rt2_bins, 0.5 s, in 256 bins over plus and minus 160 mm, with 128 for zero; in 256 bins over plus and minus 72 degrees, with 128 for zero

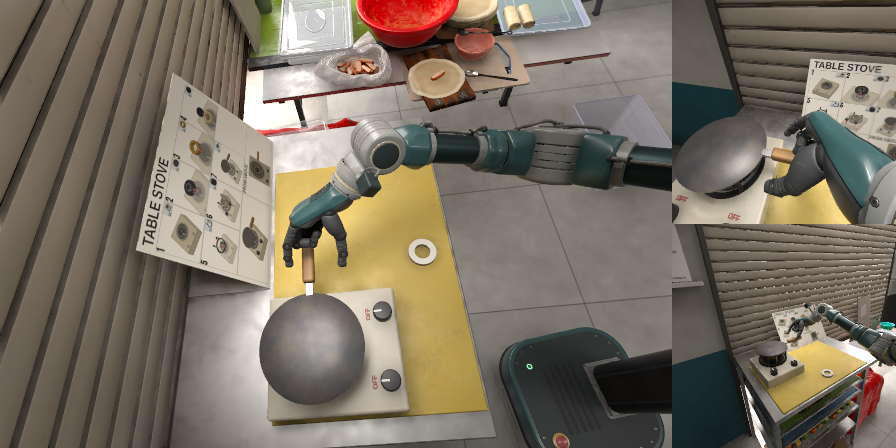R 695 -325 1039, 18 57 -80, 98 -19 8, 52, tips 15 2 125, 15 93 126, 6 44 73, -10 40 65, -21 39 59. Base. Camera 638 -76 1622, 1 -47 -88, -97 19 -12

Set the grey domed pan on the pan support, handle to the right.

0 58 102 165 150 127 109 118 128 128 128 128 127 128 128 128 128 128 128 129 128 128 128 128 128 128
